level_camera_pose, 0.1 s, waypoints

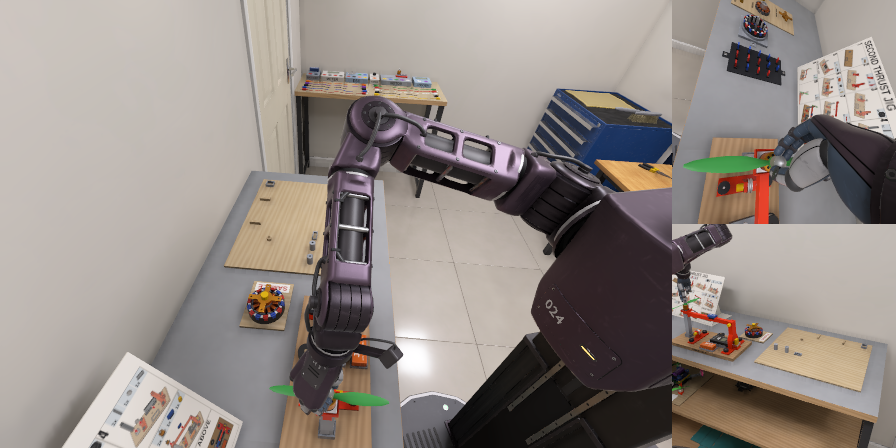R 12 537 195, 22 94 26, -62 34 -70, 13, tips 13 28 104, 20 52 105, 5 54 105, -8 35 49, -18 34 44. Base. Camera 1614, 3 66 75, 100 -4 0
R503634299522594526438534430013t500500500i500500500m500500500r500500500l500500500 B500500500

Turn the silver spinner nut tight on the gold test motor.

R503634299526594523429534438000t500503499i500499499m500497499r500499501
